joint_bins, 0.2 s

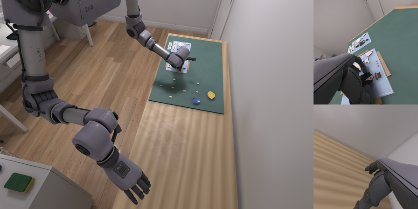R joints 1 26 110 22 -73 9, 486 -386 1040, 0 0 -100, 100 0 0, 96, tips 15 -12 123, 26 105 124, 5 106 125, -16 106 122, -40 102 103. L joints -10 9 81 -21 -93 125, 262 440 832, 0 0 -100, 54 -84 0, 19, tips 15 -23 108, 23 -69 110, 5 -45 63, -12 -43 56, -28 -40 51. Torso joints 720. Base. Camera 627 -488 1654, -31 53 -79, 84 53 3

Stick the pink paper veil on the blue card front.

128 128 128 128 128 128 255 128 128 128 128 128 128 128 128 128 128 128 128 128 128 128 128 128 128 128 128 128 11 128 128 128 128 128 128 128 128 128 128 128 128 128 128 128 128 128 128 128
